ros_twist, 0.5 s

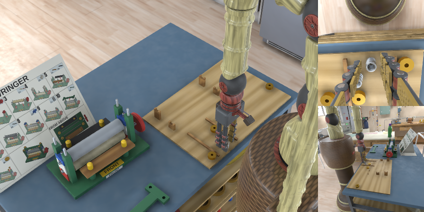R 339 -55 905, 0 0 -100, 0 100 0, 35. Base. Camera -245 782 2110, 52 -47 -71, -70 -71 -4

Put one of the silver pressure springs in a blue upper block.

twist: {linear: {x: 0.000, y: 0.000, z: 0.000}, angular: {x: 0.00, y: 0.00, z: 0.00}}
gripper: {position: 0.015}
cmd_vel: {linear: {x: 0.000, y: 0.000}, angular: {z: 0.000}}
